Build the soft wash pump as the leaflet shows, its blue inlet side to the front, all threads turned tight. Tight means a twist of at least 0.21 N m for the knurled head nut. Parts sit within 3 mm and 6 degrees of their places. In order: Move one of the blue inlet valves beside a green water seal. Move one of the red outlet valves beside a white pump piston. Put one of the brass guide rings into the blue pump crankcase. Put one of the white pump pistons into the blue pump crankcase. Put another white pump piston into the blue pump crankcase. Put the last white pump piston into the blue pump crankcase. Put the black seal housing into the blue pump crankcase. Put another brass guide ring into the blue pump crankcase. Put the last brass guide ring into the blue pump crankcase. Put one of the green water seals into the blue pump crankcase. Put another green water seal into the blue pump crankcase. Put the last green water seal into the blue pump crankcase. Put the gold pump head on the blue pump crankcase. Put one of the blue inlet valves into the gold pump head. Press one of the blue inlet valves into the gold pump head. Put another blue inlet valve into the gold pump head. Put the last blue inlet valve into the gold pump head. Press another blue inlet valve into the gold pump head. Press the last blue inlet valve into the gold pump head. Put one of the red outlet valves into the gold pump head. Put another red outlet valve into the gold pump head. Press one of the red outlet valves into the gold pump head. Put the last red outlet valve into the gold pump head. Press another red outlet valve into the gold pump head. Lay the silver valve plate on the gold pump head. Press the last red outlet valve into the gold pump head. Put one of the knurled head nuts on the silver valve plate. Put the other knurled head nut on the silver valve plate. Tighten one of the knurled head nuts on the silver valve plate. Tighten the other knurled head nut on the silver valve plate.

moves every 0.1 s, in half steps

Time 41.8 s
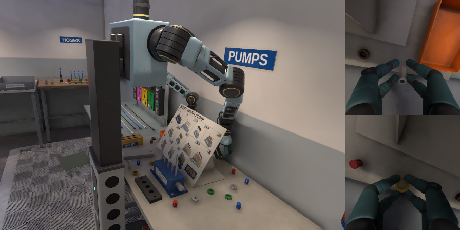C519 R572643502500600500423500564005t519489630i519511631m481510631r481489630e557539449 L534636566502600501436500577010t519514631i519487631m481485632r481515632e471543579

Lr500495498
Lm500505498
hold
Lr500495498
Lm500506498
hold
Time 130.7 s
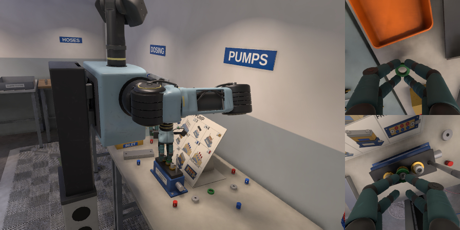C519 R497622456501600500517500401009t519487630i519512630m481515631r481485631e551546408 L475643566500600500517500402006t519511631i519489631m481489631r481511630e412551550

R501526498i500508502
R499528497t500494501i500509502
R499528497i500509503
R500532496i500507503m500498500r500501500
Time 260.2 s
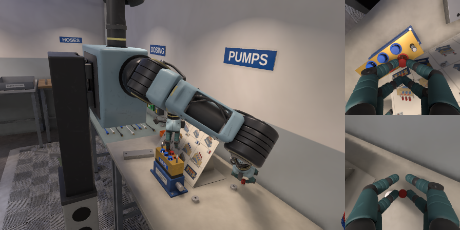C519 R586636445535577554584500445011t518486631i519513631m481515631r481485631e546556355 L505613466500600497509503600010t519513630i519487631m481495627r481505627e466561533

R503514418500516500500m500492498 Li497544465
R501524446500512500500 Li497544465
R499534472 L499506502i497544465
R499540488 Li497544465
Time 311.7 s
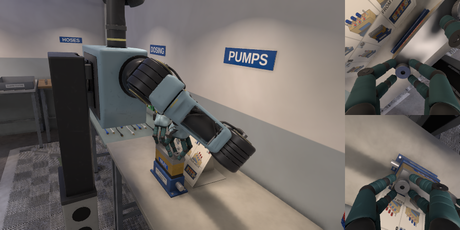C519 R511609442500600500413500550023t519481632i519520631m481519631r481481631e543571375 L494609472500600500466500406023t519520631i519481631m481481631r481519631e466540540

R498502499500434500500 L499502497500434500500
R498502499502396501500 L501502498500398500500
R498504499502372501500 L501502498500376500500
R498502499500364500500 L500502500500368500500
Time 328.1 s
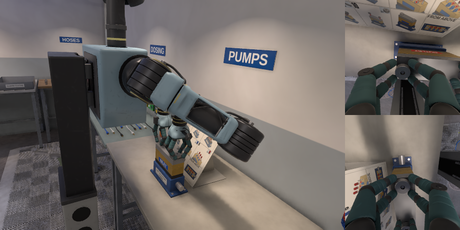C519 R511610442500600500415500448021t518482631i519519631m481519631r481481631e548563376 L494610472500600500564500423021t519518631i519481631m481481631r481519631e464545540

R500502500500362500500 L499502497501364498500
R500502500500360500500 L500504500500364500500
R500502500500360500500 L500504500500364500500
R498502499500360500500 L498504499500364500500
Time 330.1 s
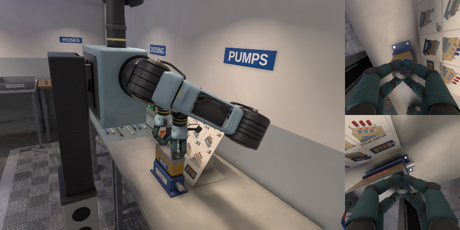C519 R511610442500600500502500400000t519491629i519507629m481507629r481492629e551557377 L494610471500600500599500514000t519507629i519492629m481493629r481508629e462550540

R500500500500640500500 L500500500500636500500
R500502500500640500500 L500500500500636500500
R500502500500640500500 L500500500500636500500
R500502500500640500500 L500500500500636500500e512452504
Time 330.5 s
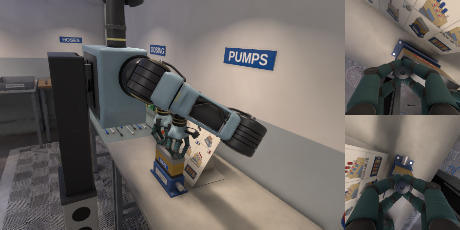C519 R510610442500600500430500428000t519491629i519507629m481507630r481492629e549561376 L494610471500600500581500441000t519507629i519492629m481493629r481508629e464546540

R500500500500640500500 L500500500500636500500
R500500500498640499500 L500500500500636500500
R500500500498640499500t500503499i500494498m500494498r500506498 L500500500500636500500t499496498i500509496m500509496r500491496
R500502500500640500500t500499500i500499500m500499500r500499500 L500500500499636502500t499502500i500502499m500501499r500498499
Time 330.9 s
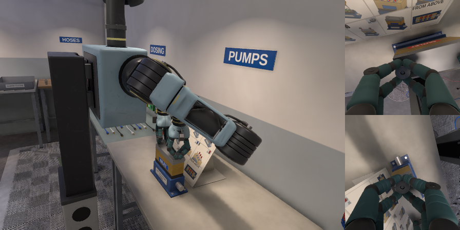C519 R510610442500600500400500499000t519491629i519508630m481508630r481492629e546567375 L494610472500600500516500401000t520507629i519492629m481493629r481509629e466541540

Rt500498500i500502500m500502500r500498500 L499500497499590502500t499509501i500493501m500492501r500507501
R500502500500510500500t500496500i500504499m500504499r500496500 L499500497500508500500t499510502i500490502m500489502r500509502
R500502500500430500500t500493500i500507499m500508499r500493500 L499502497500432500500t499510502i500489502m500488502r500510502
R500502500500384500500t500492501i500509500m500509500r500491501 L500504500500386500500r500507501
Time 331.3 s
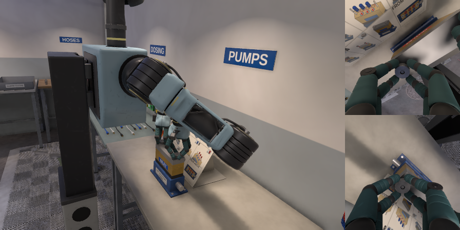C519 R511610442500600500403500522009t519487630i519512630m481512630r481488630e545568374 L494610471500600500494500400017t518517631i519484631m481484631r481516631e466541540

R498502499500366500500t500495501i500509501m500510501 L500504500500368500500t500502500i500497500m500497500r500503500e490506506
R498502499500362500500i500505501m500505501r500496501 L498502499500364500500
R498502499500360500500i500501501m500501501 L498502499501364498500i500501500m500501500r500499500
R498502499500360500500e526452514 L498502499501364498500t500499500
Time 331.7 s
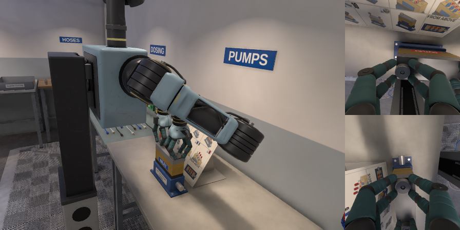C519 R511610442500600500415500448021t519482631i519519631m481520631r481482631e548563376 L494610471500600500564500423022t518519631i519481631m481481631r481519631e465544540

R498502499500362500500 L498504499500364500500
R498502499500362500500 L498504499500364500500
R497502501500362500500 L500502500500364500500e493508501
R498502499500360500500 L500502500500364500500
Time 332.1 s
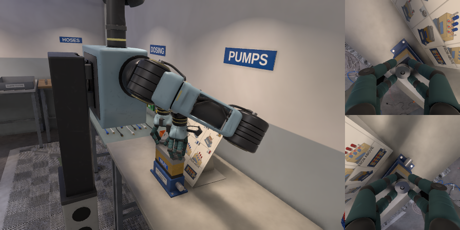C519 R511610442500600500477500403020t519482631i519518631m481519631r481481631e551558377 L494610472500600500599500490020t518518631i519481631m481481631r481518631e462549540

R498504499500360500500 L501502498500364500500
R500502500500360500500 L499504497500364500500
R500502500500362500500t500504500i500495500m500495500r500504500 L499504497500364500500t500495500i500506500m500505500r500494500
R498502499499362502500 L498504499502362501500
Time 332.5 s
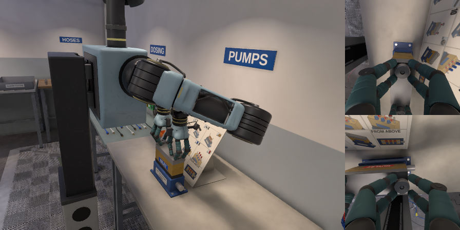C519 R511610442501600500554500416019t519483631i519518631m481518631r481482631e553553379 L494610471500600500578500562019t518517631i519482631m481482631r481518631e460553540

R497502501499360502500m500495500r500505500 L498502499502362501500t500495500i500506500m500505500r500494500e495514497
R499502502500360500500t500504500i500495500m500495500r500505500 L498502499500364500500t500495500i500505500m500505500r500495500
R500504500500408500500t500504500i500496500m500496500r500504500 Lt500497499i500504498m500504498r500496498
R500504500500492500500r500504500 L498504499500492500500t500495497i500509496m500509496r500491496
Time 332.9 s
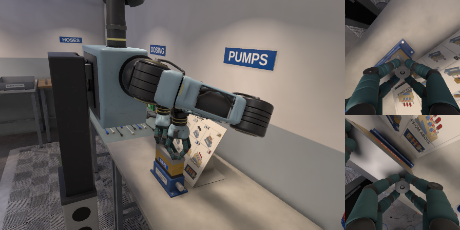C519 R511610442500600500597499474008t519488631i519512631m481512631r481487631e554549380 L494610471500600500517500598006t518511631i519489631m481487631r481511631e458558539

R498502499502570501500t500502499i500495498m500495498r500505498 L500502500500568500500t500492496i500513494m500513494r500486494
R498502499502616501500t500504498i500491496m500491496r500509496 L501502498500614500500t500492496i500514493m500514493r500486493e519460508
R498502499500634500500t500508496i500487493m500486493r500513493 L499502497500630500500m500512494
R500502500500640500500t499508496i500487494m500486494r500513494e496510495 L498500499500634500500i500512494m500511495
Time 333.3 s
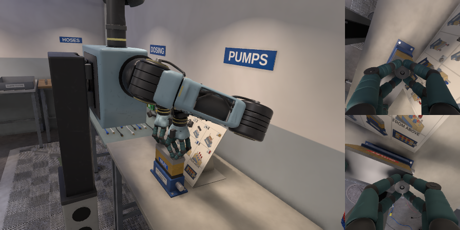C519 R511610442500600500573500432002t519490630i519508630m481508630r481491630e553552379 L494610471500600500561500579000t519508629i519492629m481492629r481508630e460555540

R499502502500640500500t499508497 L498500499500636500500
R499500502500640500500i500488495r500512495 L498500499500636500500
R499500502500640500500 L500500500500636500500e518452505
R500500500500640500500m500487494 L500500500498636499500
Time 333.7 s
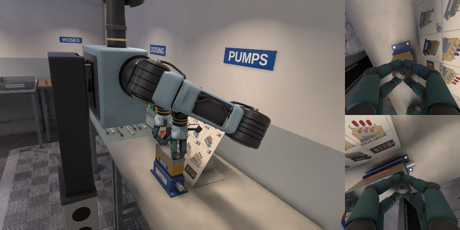C519 R511610442499600500502500400000t519491629i519507629m481508630r481493629e551556377 L494610471500600500599500514000t519508629i519492629m481492629r481509630e462550540

R500502500499640497500i500488494r500512494 L500500500498636499500
R500502500499640497500 L498500499500636500500
R500500500500640500500 L498500499500636500500
R500500500500640500500 L500500500500636500500
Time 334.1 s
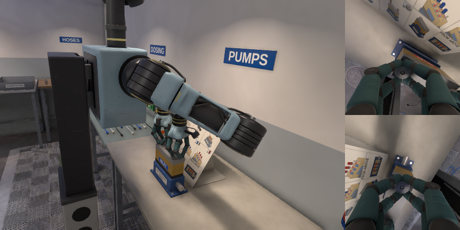C519 R510610442500600500430500428000t519492629i519507629m481508630r481493629e549562376 L494610472500600500581500441000t519508629i519492629m481492629r481509630e464546540

R500500500500640500500 L500500500500636500500
R500500500500642500500e490516502 L498500499500636500500e511454501
R500500500500642500500i500490495m500488494r500510495 L498500499500636500500t500496499i500509496m500508496r500489495
R500500500500640500500t500499500i500499499m500497498r500502499 L498500499500636500500t500502500i500501499m500501499r500497498
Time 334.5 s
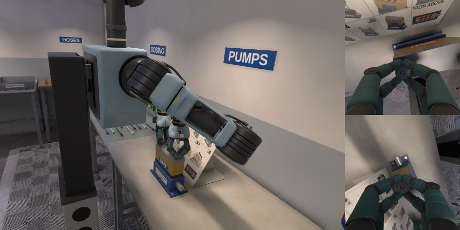C519 R510610442500600500400500500000t519492629i519507629m481508630r481493629e546566375 L494610472500600500516500401000t519508629i519492629m481492629r481509630e466541540

R500500500500616500500t500492501i500508501m500507500r500492501 L498500499500614500500t500508502i500492501m500492502r500506501
R500500500500574500500t499490502i500511502m500510501r500489502 L498500499500572500500t499510502i500490502m500490502r500509501
Rt499490501i500511501m500510501r500488501 Lt499510502i500489502m500489502r500510501
Rt500495501i500509501r500491501 Lr500507501
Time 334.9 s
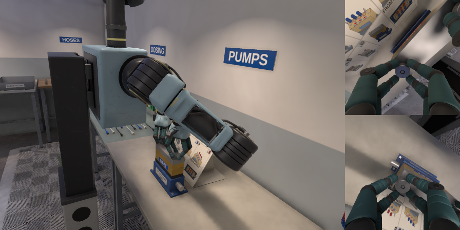C519 R511610442500600500413500549017t518483631i519516631m481516631r481484631e544570374 L494610471500600500467500406017t518517631i519484631m481484631r481516631e467539540

Rt500499500i500504500m500503500r500496500 Lt500502500i500497500m500497500r500503500
R498504499i500501500r500500501
R498504499500496500500i500499500r500501500 L501502498500492500500t500499500i500501500m500501500r500499500
R498502499500474500500 L499502497500458500500
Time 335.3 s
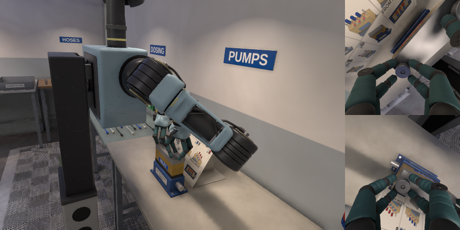C519 R511610442500600500413500549022t519481631i519520631m481519631r481481631e544570374 L494610472500600500467500406022t518519631i519481631m481481631r481519631e467539540

R497502501500448500500i500499500 L499502497500416500500
R497502501500428500500 L499502497500384500500
R497502501500420500500 L500504500500370500500e491504504
R498502499500416500500 L500504500500366500500
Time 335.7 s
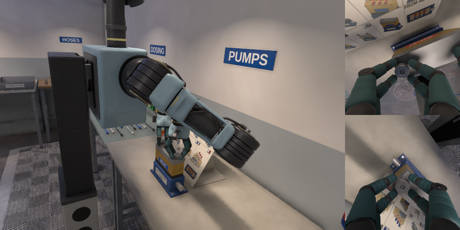C519 R511610442500600500402500517021t519481631i519519631m481519631r481481631e545567375 L494610471500600500521500402021t518519631i519481631m481482631r481518631e466542540

R498502499500416500500 L500504500500366500500
R498502499501416498500 L498502499501366498500
R498504499500416500500 L499502497500366500500
R498504499500416500500 L498502499502364501500
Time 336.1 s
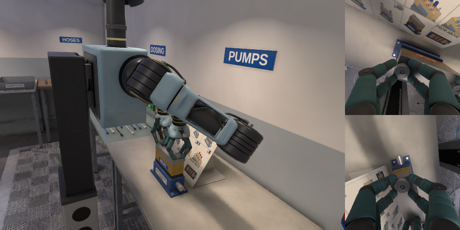C519 R510610442500600500405500470021t519481631i519519631m481519631r481481631e547564375 L494610471500600500583500444021t518519631i519481631m481482631r481518631e464546540

R498504499500416500500t500505500i500495500m500496500r500505500 L498504499500364500500t500495500i500506500m500505500r500495500e493510501
R500502500500416500500 L498504499502364501500
R500502500500416500500i500495500r500505500 L499502497500366500500t500495500i500506500r500495500
R500502500500416500500t500505500i500495500m500496500r500505500 L501502498500366500500t500495500i500505500m500505500r500495500
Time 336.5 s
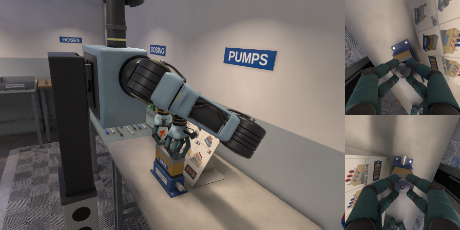C519 R511610442500600500430500429013t519486631i519515631m481516631r481485631e549561376 L494610471500600500599500517011t518514631i519486631m481486631r481514631e462550540

R498502499500426500500i500495500m500496500r500504500 L500502500500378500500t500498499i500503499m500502499r500497499
R497502501500470500500 L498504499500450500500t500495498i500508497m500507497r500493497
R498502499500522500500t500501500i500499499m500501500r500501499 L499502497500532500500t500491496i500514493m500514494r500486494e510474503
R498502499500560500500t500503498i500494497m500496498r500507497 L499502497501596498500t500491497i500514494
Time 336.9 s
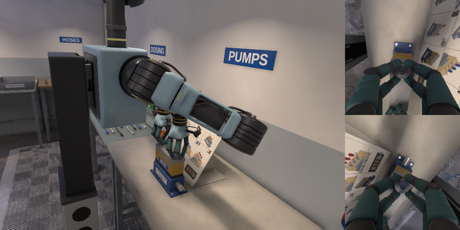C519 R511610442500600500449500414006t519489631i519511631m481513631r481488631e550560377 L494610471500600500585501553002t518510630i519491630m481490630r481510630e461553540

R498502499500578500500t500507497i500489495m500491496r500511495 L499502497501622498500t500494498i500510496m500510497r500490496
R498502499500584500500t500508496i500487494m500487495r500513494 L498502499500632500500t500494498i500511495m500509496r500490496
R498502499500584500500t500508497i500487494m500488495r500513494e499502502 L501500498500634500500t500493497i500513494m500510495r500489495
R498502499500584500500t500504499i500493497m500494498r500508497 L500500500500634500500i500514494m500511495r500488495
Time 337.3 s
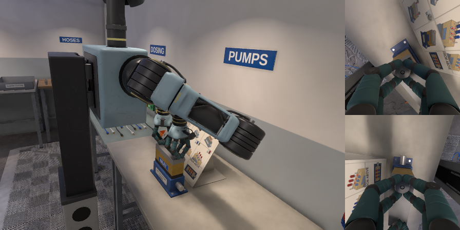C519 R511610442500600500416500445000t519492629i519507629m481508629r481492630e548563376 L494610471500600500599500484000t519508630i519492630m481492629r481508630e463548540

R500502500501584498500i500493497 L501502498500634500500t499493497i500514493r500487494
R500502500500586500500 L500502500500636500500r500488494
R500502500500586500500 L501500498500636500500i500513495r500489495e512456504
R498502499500584500500 L501500498500636500500t499494498i500512495m500510496
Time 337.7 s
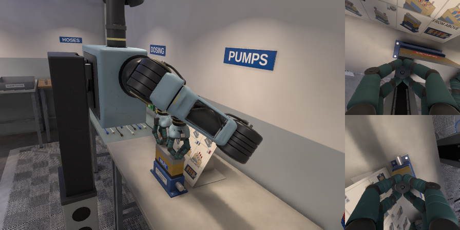C519 R511610442500600500400500491000t519492630i519508630m481509629r481492630e546565375 L494610471500600500560500420000t519508630i519492630m481492629r481508630e465544540

R498502499500584500500t499502498i500494497m500496498r500506497 L501500498500634500500t500496498i500509496m500507497r500492497
R498502499500584500500t499499499i500498498m500499499r500502498 L499502497500634500500t500499499i500503498m500503499r500497499
R498502499500580500500t499494500i500505500m500505500r500495500 L498502499498628499500t500501500i500499500m500499500r500501500
R498502499500558500500t500491501i500510501m500508501r500490501 L501502498498592499500t500503500i500497500m500497500r500503500e504464502
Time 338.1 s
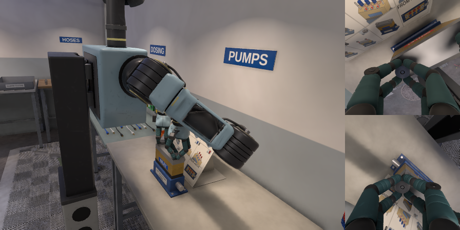C519 R510610442500600500407500537002t519490629i519508629m481511629r481491630e544569374 L494610471500600500488500401002t519509630i519490631m481492630r481509630e467540540

Rt500491502i500511502m500509502r500490502 L501502498500552500500t500505500i500496499m500495499r500504499
Ri500510502r500491502 Lt499509501i500492500m500491501r500508500
R500502500501504498500i500504501m500503501r500496501 Lt499510501i500492500m500490501r500509500
Rr500499500 Lt499506501i500494501m500490501r500507501
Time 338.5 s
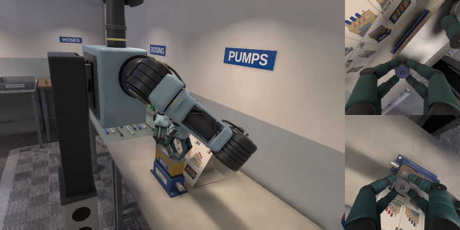C519 R510610442500600500413500550021t519481631i519519631m481519631r481481631e544570374 L494610471500600500466500406017t519517630i519484631m481484630r481516630e467538540

L498502499t500502501i500498501m500496501r500503501
Lm500500501
R497504501500476500500t500499500i500501500m500502500r500499500 L498502499500490500500t500501500i500499500m500500501r500501500
R498504499500434500500 L498504499500474500500t500501500r500501500
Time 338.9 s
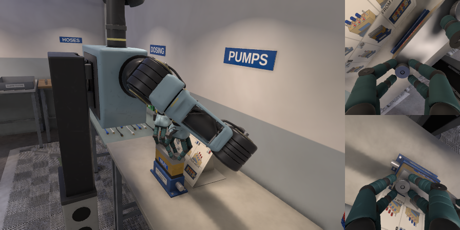C519 R511610442500600500412500548022t519481631i519519631m481519631r481481631e544570374 L494610471500600500467500406021t518519631i519481631m481480631r481519631e467538540

R500504500500396500500 L498504499500458500500
R500504500500372500500 L498504499500448500500i500499500m500500499
R498504499500364500500 L498502499500444500500
R498502499499362502500 L498502499500444500500
